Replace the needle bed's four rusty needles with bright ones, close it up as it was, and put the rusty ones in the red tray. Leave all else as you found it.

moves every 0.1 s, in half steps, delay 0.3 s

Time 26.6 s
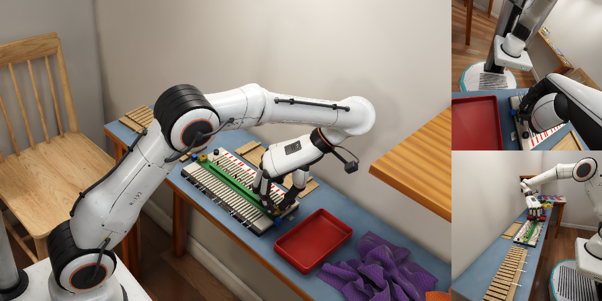C539 R545716472499600500400499497008t521551677i534582678m508580677r486557594l470555585e487630436

R499510497498388499500m501505503
R501508498498384499500m501507504
R501508498496382498500m501508505
R501508498497380497500i499499499m501509505
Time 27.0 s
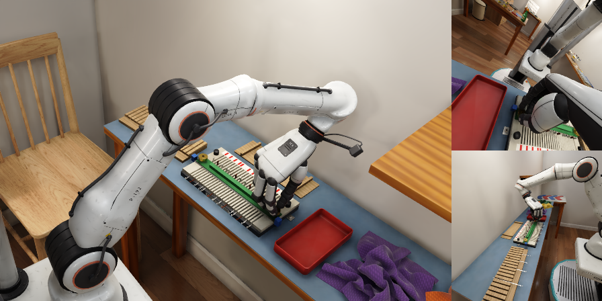C539 R545717472500600501426501433007t521551677i534582679m509577675r486557594l470555585e481628442

R501508498499382497500m501510506
R501508498498384499500
R501508498498390499500m501511507
R501508498501392498500t501500500i500499500m501513507
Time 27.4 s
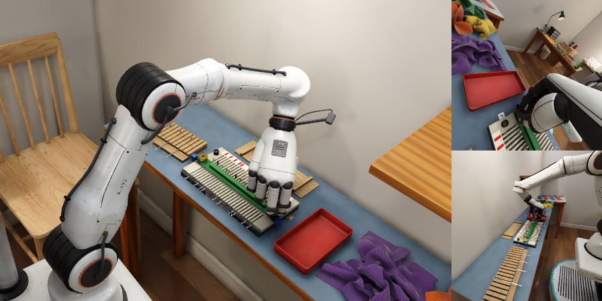C539 R545716472499600501505501400007t521551677i534582678m509577675r486557594l470555585e464618436

R501510498501394498500m501514507
R499510497501402498500
R498510499503412499500m502516507
R499508497503420499500t501501500m502516508
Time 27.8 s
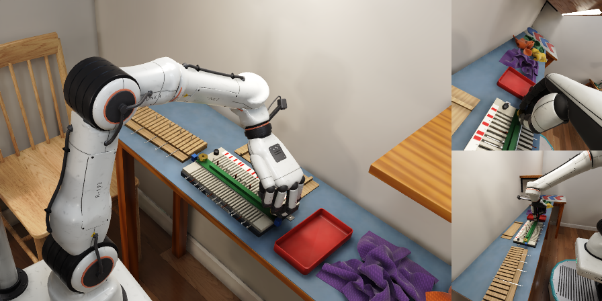C539 R545716472499600500577501437006t521551677i533581678m509577676r486557594l470555585e447612420

R499500497502448496500t500501500m502517508
R498490499501484498500
R500492500502528501500m501515506
R503498499503562499500t500499500m500503500
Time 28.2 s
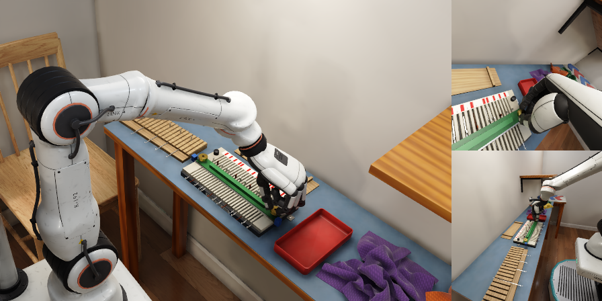C539 R545716472499600499600501495007t522552677i533581678m509579677r486557594l470555585e436611410

R502500501499580497500m499490495
R502498501498590499500m499488495
R501500503497598501500m499491496
R501500503497604501500
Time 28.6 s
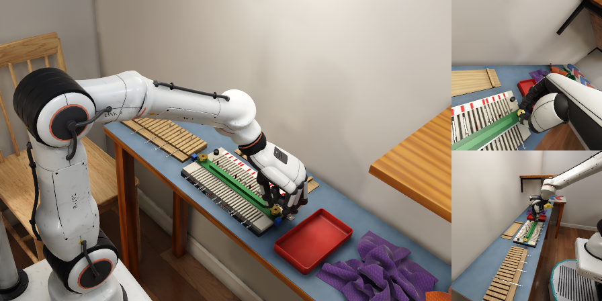C539 R545715472499600501597501475014t522552677i533581678m510594684r486557594l470555585e439611412

R499502502499608502500
R500502500499612502500
R502502501498614504500
R502500501498618504500
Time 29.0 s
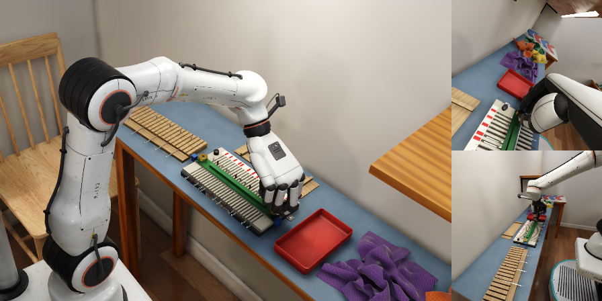C539 R545714472501600501547500412009t522551677i533581678m509582678r486557594l470555585e458616432

R501502498501618503500
R501502498501614503500
R501500498501614503500
R501498498502608501500
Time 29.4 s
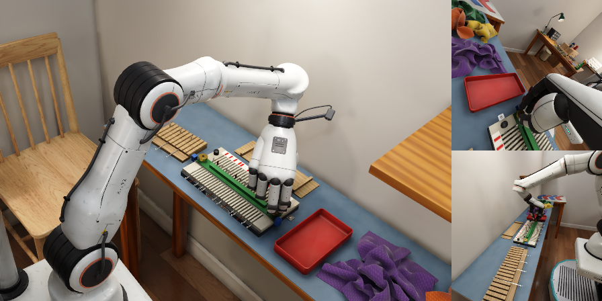C539 R545714472501600500472500404009t522551677i533581678m509582678r486557594l470555585e473623441

R502498496504600502500
R499496497504588502500
R499496497504550502500
hold
